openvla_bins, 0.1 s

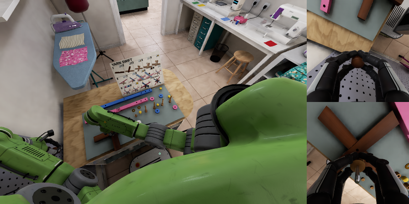R -277 193 704, -1 52 86, 26 -83 50, 0, tips 20 -6 145, 18 8 147, -18 9 145, -18 -8 147. L -511 252 533, 0 51 86, 74 58 -35, 0, tips 19 5 146, 18 -8 145, -18 -13 147, -18 12 146. Base. Camera 781, 0 -51 -86

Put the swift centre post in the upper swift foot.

128 128 128 128 128 128 0 128 128 128 128 128 128 128 128 128 128 128 128 128 128 128 128 128 128 0 128 128 128 128 128 128 128 128 128 128 128 128 128 128 128
